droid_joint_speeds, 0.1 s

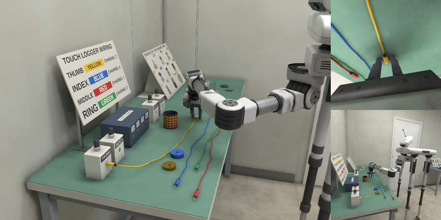R joints -52 86 85 116 -98 -78 27, 680 -120 15, 0 -34 -94, 100 0 0, 25. Torso joints 505. Base. Camera 398 1232 563, 29 -89 -35, -95 -31 -1

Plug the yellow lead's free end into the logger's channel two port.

[0.00, 0.00, 0.00, 0.00, 0.00, 0.00, 0.00, 1.00, 0.000, 0.000, 0.000, 0.00]
